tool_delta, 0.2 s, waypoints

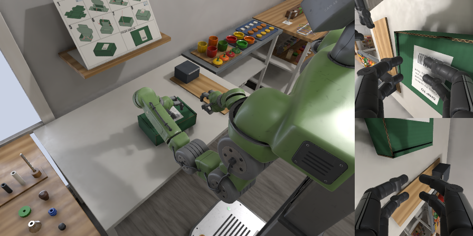R 165 764 837, -32 67 67, -34 -74 58, 18, tips 19 -17 146, 18 17 146, -18 17 147, -18 -17 147. L 12 796 807, 50 73 47, -59 68 -43, 36, tips 18 24 145, 18 -28 146, -18 -28 147, -18 25 146. Base. Camera 1703, 2 72 69, 100 -3 0

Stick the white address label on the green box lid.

R500501501500500500499t500499501i500500500m500501500r500500499 L505507515502502498513t500513503i500500500m500500500r500520503 B500500500
